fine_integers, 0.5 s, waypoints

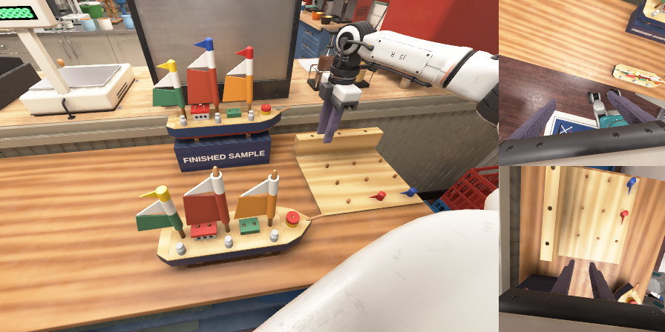R 459 -521 175, 0 0 -100, -92 40 0, 36. L 433 270 516, 0 0 -100, 0 -100 0, 128. Base. Head -32 44. Camera 139 -44 546, 61 -38 -69, -53 -85 0
45863,-52127,17542,17203,-26281,-76,3612,43349,27000,51637,31392,26,-8,12800,0,0,0,-5628,7679

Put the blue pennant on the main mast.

31851,-64596,12446,17176,-26268,-30,3612,43351,26981,51641,31402,26,-6,12800,0,-1,-2,-5601,7664
